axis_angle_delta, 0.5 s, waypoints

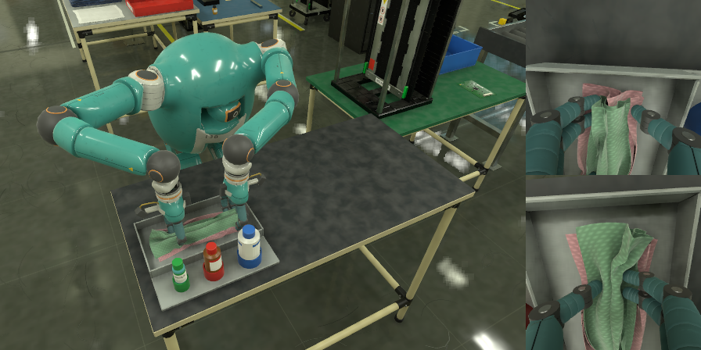R 524 -327 29, -2 0 -100, -100 9 2, 24, tips 0 -22 144, 12 19 146, -12 19 145. L 549 -175 31, -5 -7 -100, 99 -9 -4, 38, tips 0 31 145, 12 -24 146, -12 -24 146. Base. Camera 1188 -483 798, -64 40 -66, 52 85 1

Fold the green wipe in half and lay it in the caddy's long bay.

right position: -0.5 0.0 -0.2; rotation: 0.41 0.91 0.10 0.4; gripper: 4.3; thumb: 0.0 -0.9 0.2; index: 0.0 1.1 0.2; middle: 0.0 1.1 0.1
left position: -0.5 0.0 -0.3; rotation: -0.09 -0.99 -0.14 1.7; gripper: 5.5; thumb: 0.0 0.6 0.0; index: 0.0 -1.3 0.0; middle: 0.0 -1.1 0.0
base: 0.0 0.0 0.1
